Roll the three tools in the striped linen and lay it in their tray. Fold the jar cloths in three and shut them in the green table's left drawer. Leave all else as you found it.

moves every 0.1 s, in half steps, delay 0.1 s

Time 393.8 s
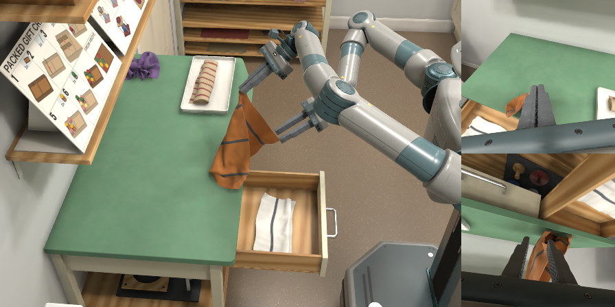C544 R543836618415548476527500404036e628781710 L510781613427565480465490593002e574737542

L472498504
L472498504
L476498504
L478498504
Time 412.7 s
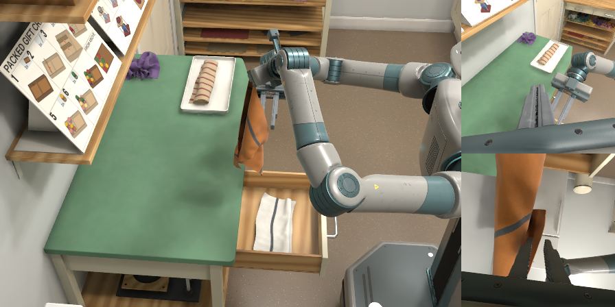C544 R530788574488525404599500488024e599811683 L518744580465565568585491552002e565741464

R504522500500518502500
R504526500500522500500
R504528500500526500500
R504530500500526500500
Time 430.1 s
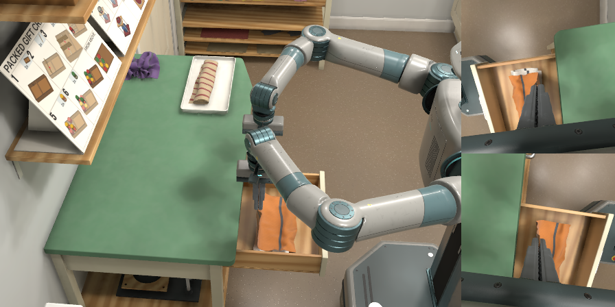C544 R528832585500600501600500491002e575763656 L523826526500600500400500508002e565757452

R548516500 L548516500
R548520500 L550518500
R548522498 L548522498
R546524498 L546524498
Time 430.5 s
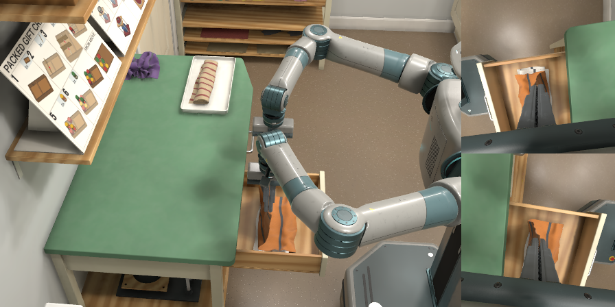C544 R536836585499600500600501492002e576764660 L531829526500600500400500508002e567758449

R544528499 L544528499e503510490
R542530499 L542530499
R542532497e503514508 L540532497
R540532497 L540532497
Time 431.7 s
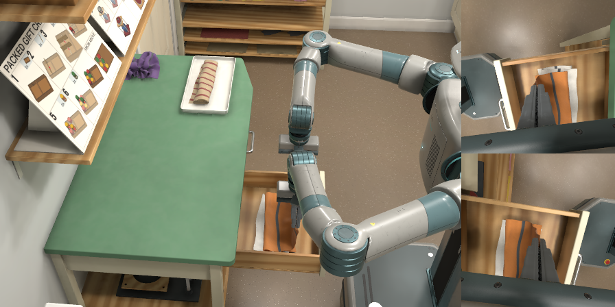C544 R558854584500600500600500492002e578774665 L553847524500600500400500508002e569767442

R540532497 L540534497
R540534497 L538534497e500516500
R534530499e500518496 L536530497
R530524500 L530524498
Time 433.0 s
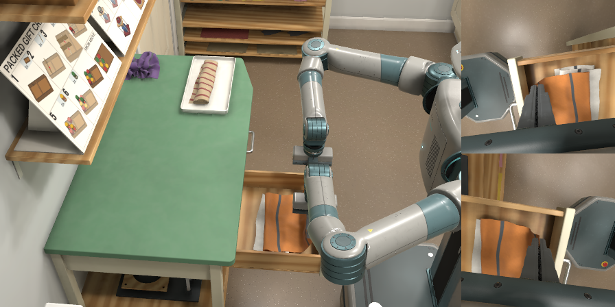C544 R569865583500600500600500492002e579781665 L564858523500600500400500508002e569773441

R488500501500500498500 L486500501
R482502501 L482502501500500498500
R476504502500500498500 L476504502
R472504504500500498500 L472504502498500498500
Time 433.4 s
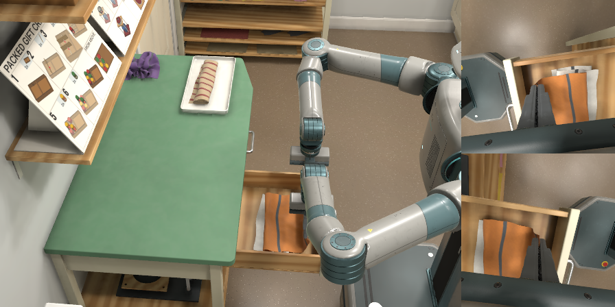C544 R566865583501600500600499492002e579781665 L561858524501600500400501509002e569773441

R466504505500500496500 L466504503498500498500
R462504503 L462504503500500496500
R462506503500500496500 L458508503500500496500
R462506503500500496500 L458510503500498496500
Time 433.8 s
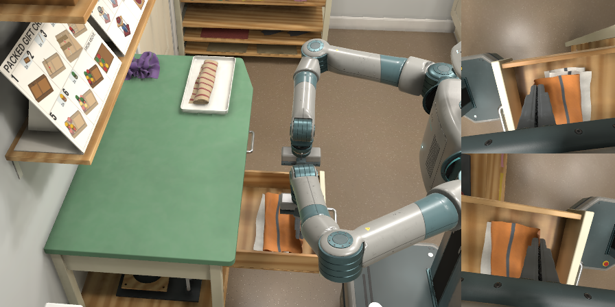C544 R560866584503600500600497492002e578782664 L555859524503600500400503509002e568773443

R464508505 L460512503
R466510505500500496500 L462514505500500498500
R472514502 L464520505500500498500
R476514502500500498500 L464524503500500496500
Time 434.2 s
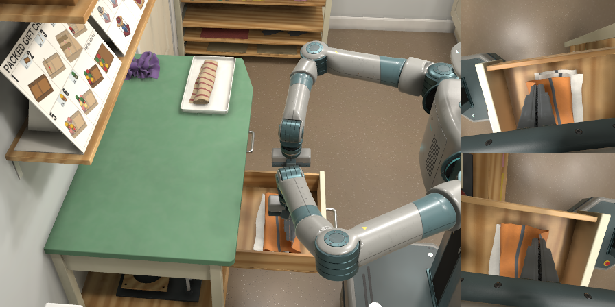C544 R553868584506600500599494492002e578783663 L547862525506600499401506508002e567775445

R478516502500500498500 L466526501
R478514502500500496500 L468526503500500498500
R478516502 L468526503500500498500
R478516504500500498500 L468526503
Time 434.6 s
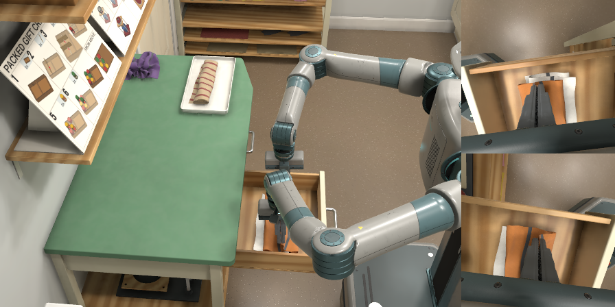C544 R549871584508600500599492492002e577785661 L541867525508600499401508508002e565779448

R478516504500500498500e495506488 L468528503500500496500
R478516502500500496500 L468526503
R480512502 L470524502498500498500e490514527
R484512501 L474522502498500498500e490510527
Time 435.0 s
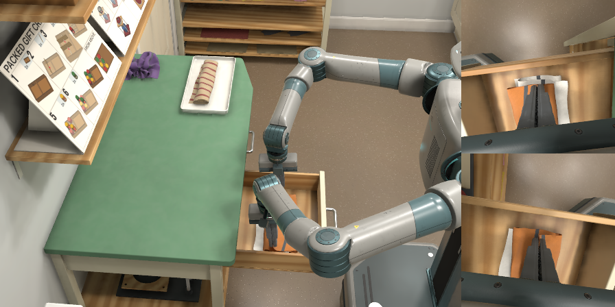C544 R544874585510599499599490492002e576786659 L535872526511599499401511508002e564782452

R486510503500500498500 L478518502
R490508503 L482514501
R492504503 L486510499500500500500
R494502500 L490506499
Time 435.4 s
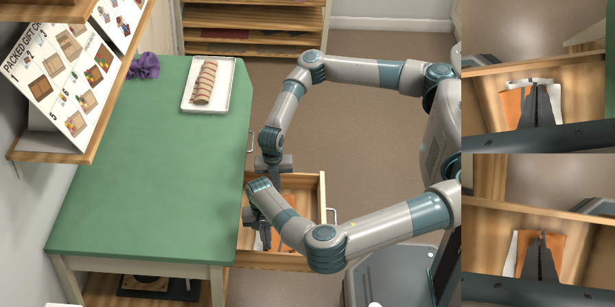C544 R542876585512599499599488492002e575788657 L530876526512599499401512508002e562784456

hold
R500500502 L500500500
hold
hold
R502498502500500500528 L502498500500500498528
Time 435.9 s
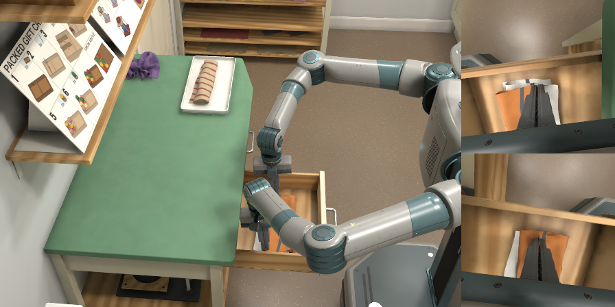C544 R541877585512599499599488492002e575788656 L529877526512599499401512508002e562785457

hold
L502498500500500500500
hold
hold
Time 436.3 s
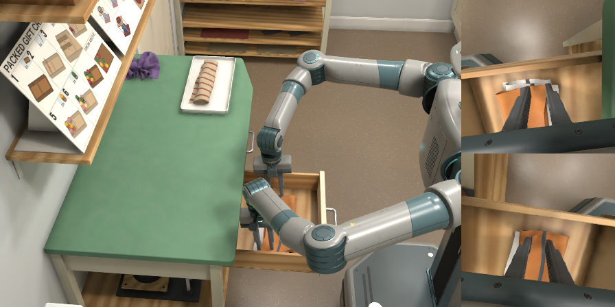C544 R541877585512599499599488492030e575788657 L529877526512599499401512508030e562785457

hold
R498498500 L498496502
R490494501500500502500 L494492502500500502500
R480490502500500506500 L488488503500500506500
R472486502501500508500 L484482501501500508500
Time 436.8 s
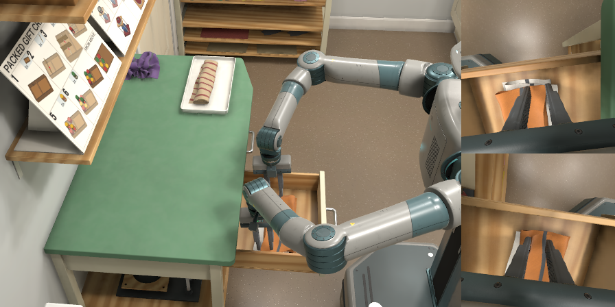C544 R540877585512599499599488492030e575788656 L529876526512599499401512508030e562785457

R466476503501500514500 L480472502501500514500
R462462503500500524500 L480460502502500524500
R464448503500500530500 L484450503502500530500
R472442502503500532500 L490444501503500532500
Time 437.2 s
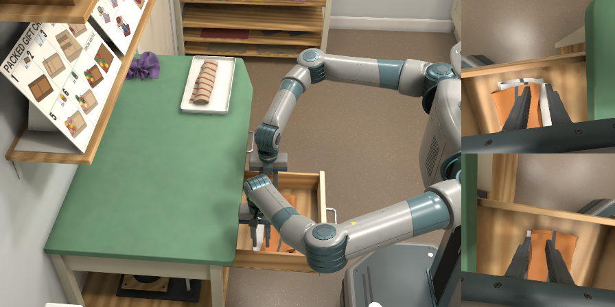C544 R534873586503600500600497492030e575786657 L525872527503600499400503508030e563782455

R482438501502500528500 L498440500502500528500e510462473
R496440500502500522500e505460514 L508442495502500522500e512462477
R506438500501500516500 L514440495501500514500
R512440501501500512500 L520440494501500510500
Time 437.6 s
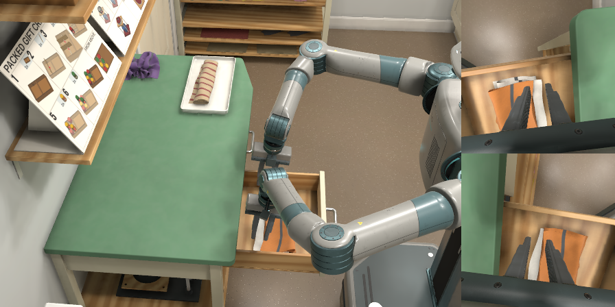C544 R530863586485599501599515492030e576779661 L524862527485599501401485508030e565775449

R514440501501500510500 L520442494501500508500
R514440499501500508500 L522442494501500508500
R514442499501500508500 L520444494501500508500
R514450499500500506500 L518450495501500508500
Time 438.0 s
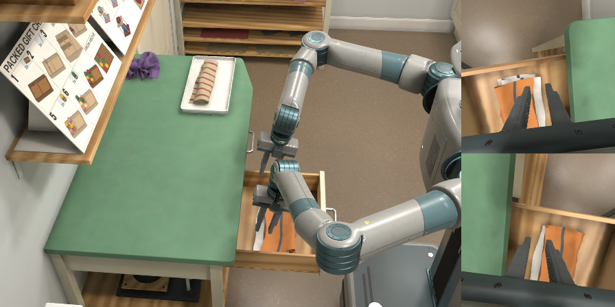C544 R532852586478598501597522492030e577772663 L527852526479598501403479508030e567769445

R510460499500500506500 L514460495500500506500
R508470501 L510470497500500504500
R506478502 L508480497
L504488500
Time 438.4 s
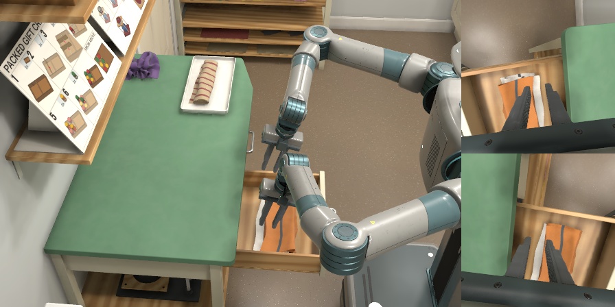C544 R534844586475597502596525492030e578768664 L530844525475597502404475508030e569765442

hold
hold
R502498500500500502500
hold
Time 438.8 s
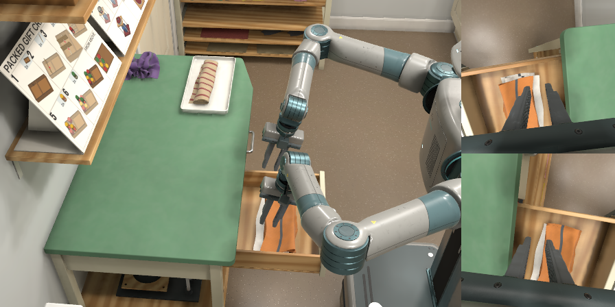C544 R534843586475597502596525492030e578767664 L530843524475597502404474508030e569764442

hold
hold
R498496504498504500507
R495494510498510500500
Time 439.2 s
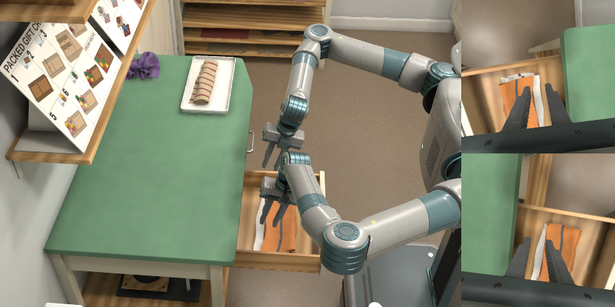C544 R534843586474596502596526492031e578767664 L530843524475597502404474508030e569764442

R490490521494518502500
R484486527492524505500e512498519
R479482536491530507500e516496525 Le498496504
R475480540489534507500e518494529
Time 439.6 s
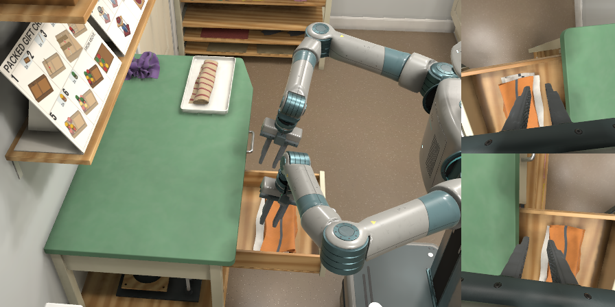C544 R532841590472596501594527480037e580767667 L530843524475597502404475508030e569765442

R475478544489538507500e518498529
R474478546489538507500
R473478544489538507500 L502498500
R473478544487540507500
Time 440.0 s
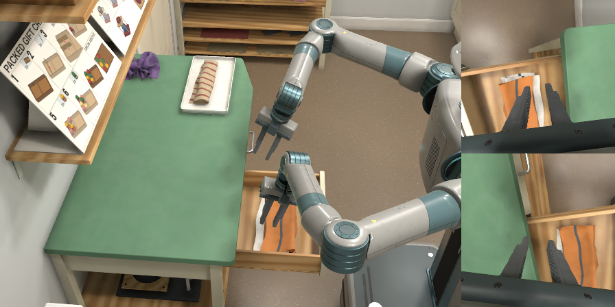C544 R527837597469595501585529457037e583766672 L530843524475597502404475508030e569764442

R475478544487540507500
R474478546489540507500
R472480546489538507500
R470482547487538509500
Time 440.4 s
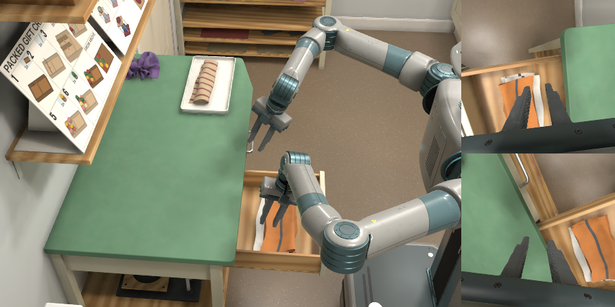C544 R522834606465594502570528435037e587766677 L530843524475597502404474508030e569764442

R468486549487538509500
R466490549485538507500
R464496551485538507500
R462500551485538507500e513510517
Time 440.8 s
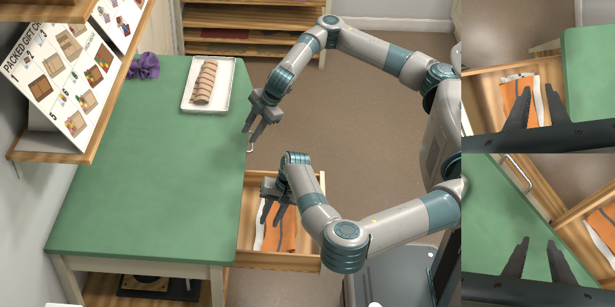C544 R515832615462592502551524417037e590768682 L530843524475597502404474508030e569764442

R460500551485538507500
R460498551483538507500
R462500549483536507500
R462500551483536507500
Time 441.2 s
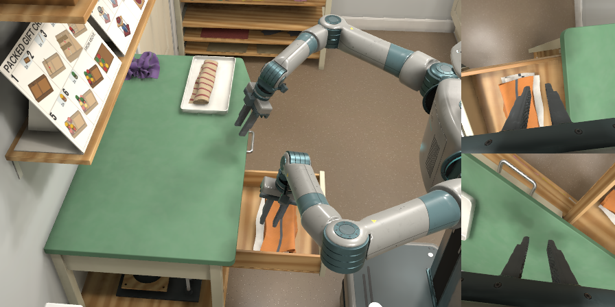C544 R508832624458591502529516406037e593769685 L530843524475597502404474508030e569764442

R460500551485538507500
R460498549485536507500
R465500543487532507500
R471500538487528507500
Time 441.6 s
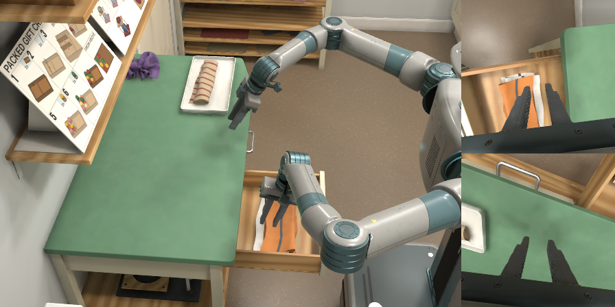C544 R500832633455589503506506400037e594772687 L530843525475597502404474508030e569764442

R478500530490522505500
R484498523492516505500
R491498513496510502500
hold
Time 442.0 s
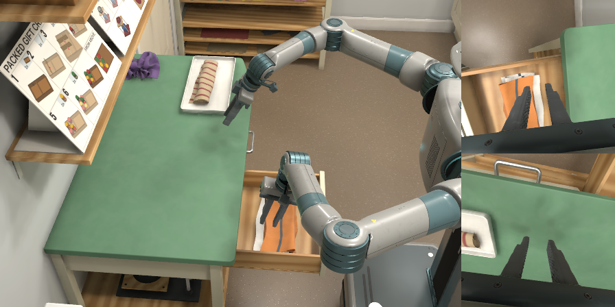C544 R496833639453588503493500400037e595774688 L530843525475597502404474508030e569764442

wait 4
R504496498
hold
R502496498
R502498498
hold
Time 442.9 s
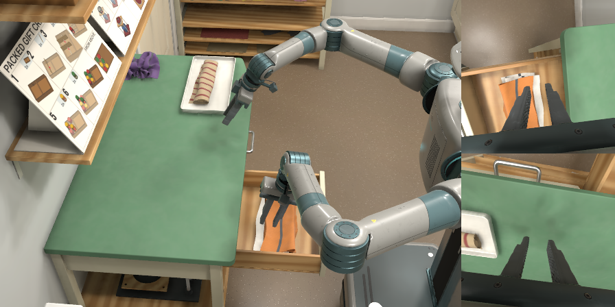C544 R496833639453588504491500400037e595774688 L530843525475597502404474508030e569764442

hold
hold
B503497500
B508491500
B514483500
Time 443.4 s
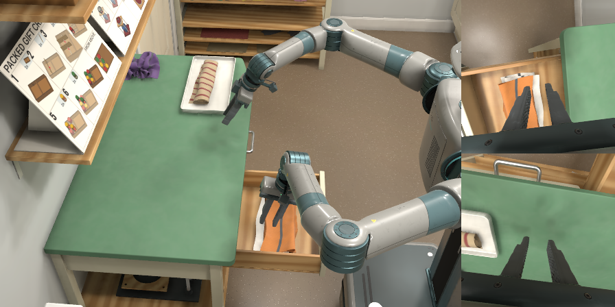C544 R495832639453588504491500400037e595774688 L530843525474597502404474508030e569764443

B519477500
B524471500
B528465500
B533460500
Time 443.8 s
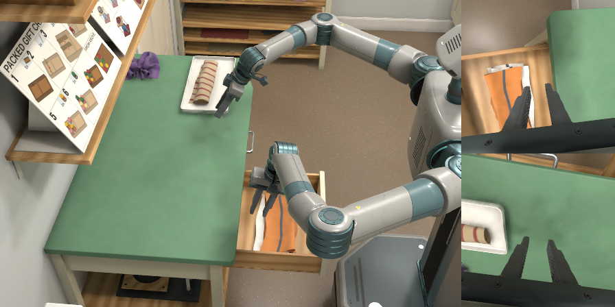C544 R487833651453588504491500400037e588775698 L521843537475597502404474508030e561764453

B536457500
B539453499
B542450499
B544448500
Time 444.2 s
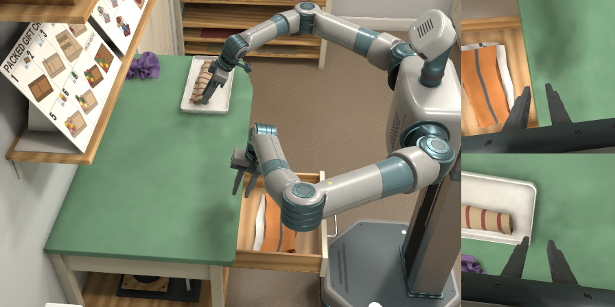C544 R472833672453588504491500400037e574774718 L506843558475597502404474508030e547764473

B544447500
B544446500
B544447500
B543448500
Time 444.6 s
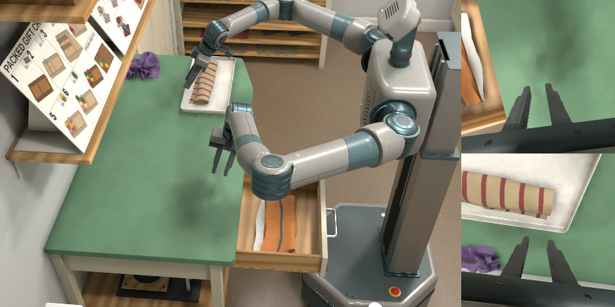C544 R455833697453588504491500400037e557774743 L489843583475597502404475508030e530764498

B540451499
B538454499
B535458500
B531463500
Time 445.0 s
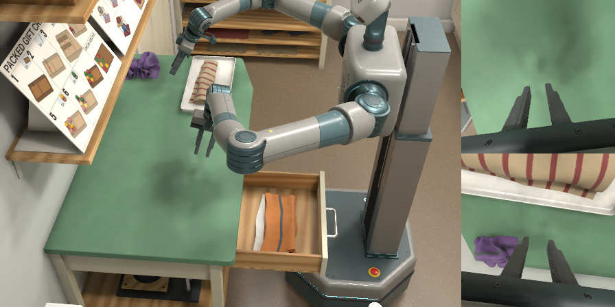C544 R439833721453588504491500400037e541774767 L473843606475597502404475508030e514764521

B526468500
B522474500
B517480500
B511486500
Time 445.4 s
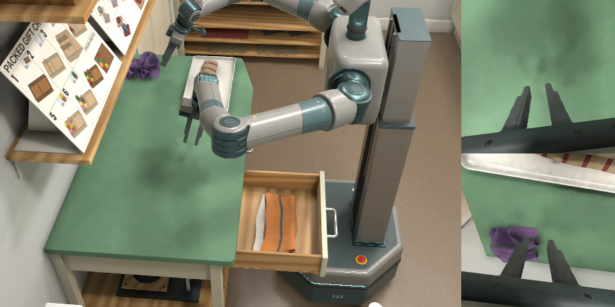C544 R430833735453588504491500400037e530774782 L463843620475597502404475508030e503764536

B505493500
hold
hold
hold
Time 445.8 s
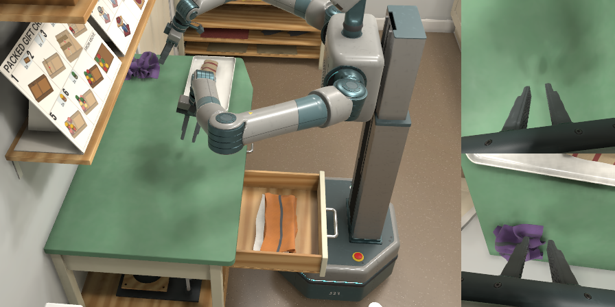C544 R428833737453588504491500400037e527774786 L462843623475597502404474508030e500763541

hold
hold
hold
hold
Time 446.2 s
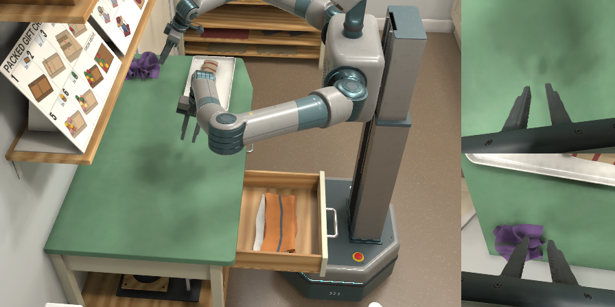C544 R428833737453588504491500400037e527774786 L462843623475597502404475508030e500764541

R502498498500500500493
R502500498498504500500
R502504498496508498500
R504508498494516496500
R504512498492520495500
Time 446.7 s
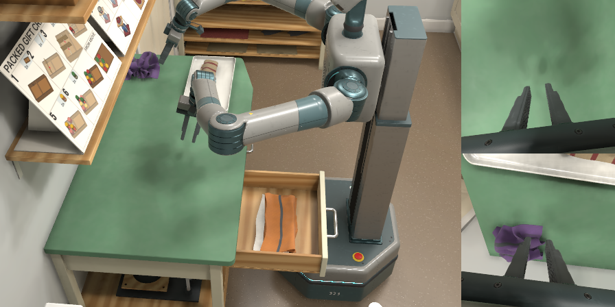C544 R428833737454589504489499401030e527775786 L462843623475597502404474508030e500764541

R504516496488526495500
R504518494486532495500
R504520494483534493500
R505522494483536493500
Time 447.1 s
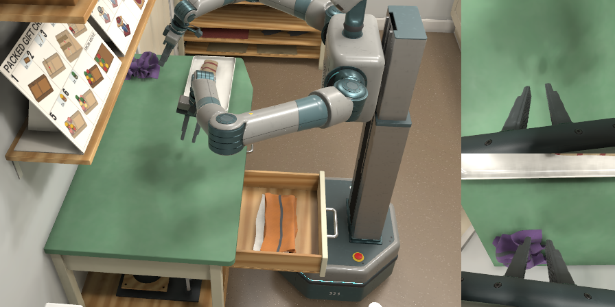C544 R428836736457590504474492404030e526777784 L462843623475597502404474508030e500764541

R506522496483536493500
R505522494485534493500
R504520494485534493500
R502520494485536491500e482508479
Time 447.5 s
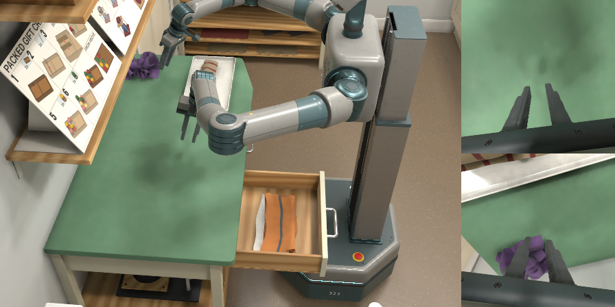C544 R429841735462593504452484413030e524779782 L462843623475597502404474508030e500764541

R498514496487536491500
R494508500489536491500
R492504501491536491500
R492504503491538491500
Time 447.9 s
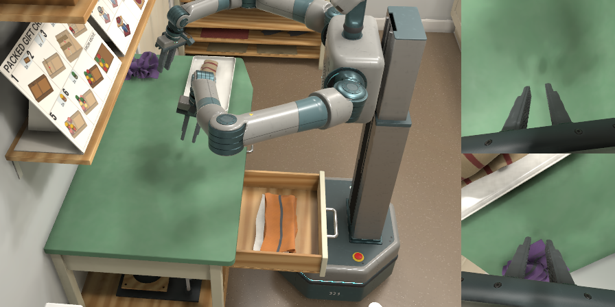C544 R428844735469595504433481428030e521781779 L462843623475597502404474508030e500764540

R490504503491536491500
R490504503491536491500
R490504503491536491500
R492502501493538491500
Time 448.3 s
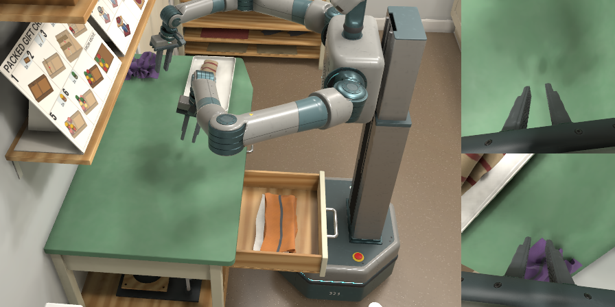C544 R426845736476597505418482446030e517781774 L462843623475597502404474508030e500764540

R492502503493538491500
R490502501493538491500
R490504501491536491500
R490502501491536491500e475494458
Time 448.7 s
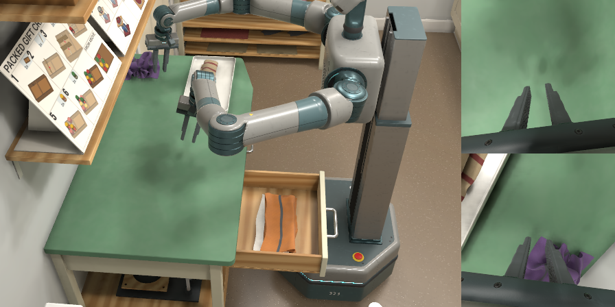C544 R424846736483598505406486469030e513782768 L462843623475597502404474508030e500764540

R492502501493536491500e478498458
R490500501493536491500e478498454
R492504501493532493500e478506458
R494502502495528492500e481502459
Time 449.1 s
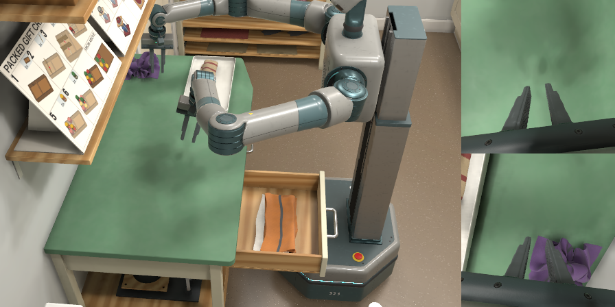C544 R422847736491600502401491491030e510781761 L462843623474597502404474508030e500763541

R496500500496522494500
R496498500498516496500
hold
R502498500500504500500
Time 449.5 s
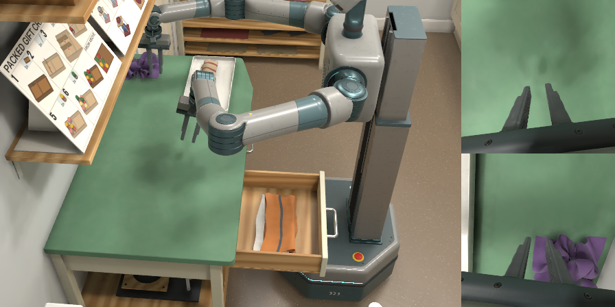C544 R420848736495600500400495507030e507781756 L462843623475597502404475508030e500764541

hold
hold
hold
hold
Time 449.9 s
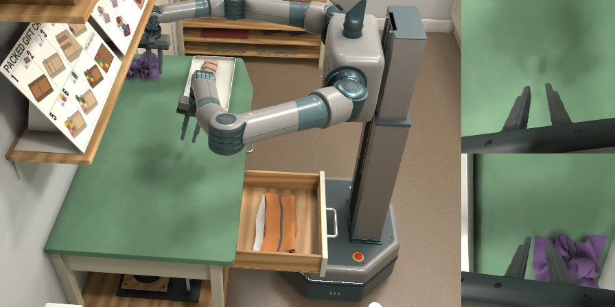C544 R420848736495600500400495509030e507781756 L462843623475597502404474508030e500764540

hold
R504496502
hold
hold
R502498500
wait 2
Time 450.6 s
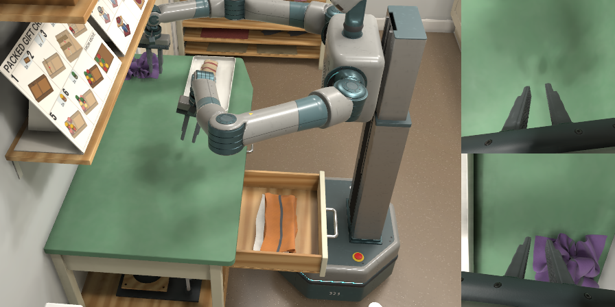C544 R420848737495600500400495509030e507781756 L462843623475597502404474508030e500764540

R502502502500500500505
R502506504500500498500
R500514506500500496500
R498518506500500494500
